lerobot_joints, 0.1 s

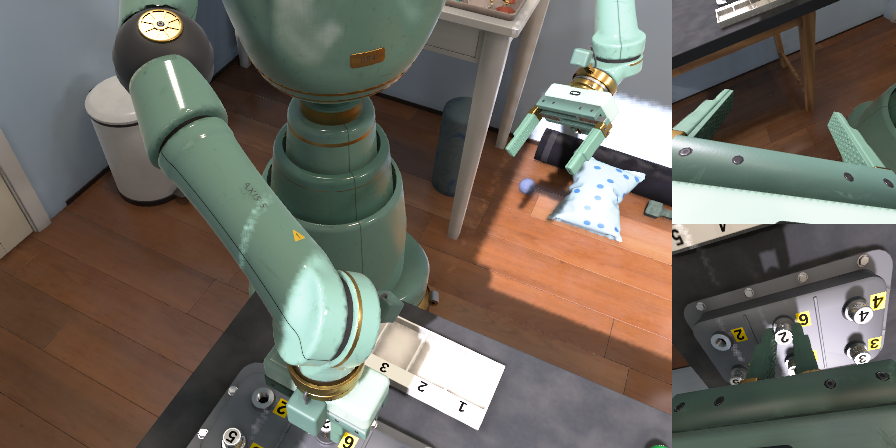R joints 81 19 -94 35 -116 86 -135, 627 -262 66, -1 0 -100, 79 61 -1, 19. L joints -10 58 -21 111 121 -38 83, 350 220 55, 35 -79 -49, -91 -18 -37, 110. Torso joints 323. Camera 870 -352 670, -62 26 -74, 38 92 0
{"right_j1.pos": 81.2, "right_j2.pos": 18.9, "right_j3.pos": -94.2, "right_j4.pos": 35.5, "right_j5.pos": -116.4, "right_j6.pos": 86.1, "right_j7.pos": -135.1, "right_grip.pos": 17, "left_j1.pos": -10.3, "left_j2.pos": 58.2, "left_j3.pos": -20.5, "left_j4.pos": 111.2, "left_j5.pos": 120.6, "left_j6.pos": -38.2, "left_j7.pos": 82.5, "left_grip.pos": 100, "t1.pos": 322.9}

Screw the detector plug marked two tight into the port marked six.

{"right_j1.pos": 80.9, "right_j2.pos": 19.0, "right_j3.pos": -92.9, "right_j4.pos": 35.9, "right_j5.pos": -118.3, "right_j6.pos": 86.7, "right_j7.pos": -107.9, "right_grip.pos": 0, "left_j1.pos": -10.3, "left_j2.pos": 58.2, "left_j3.pos": -20.5, "left_j4.pos": 111.2, "left_j5.pos": 120.6, "left_j6.pos": -38.2, "left_j7.pos": 82.5, "left_grip.pos": 100, "t1.pos": 323.0}
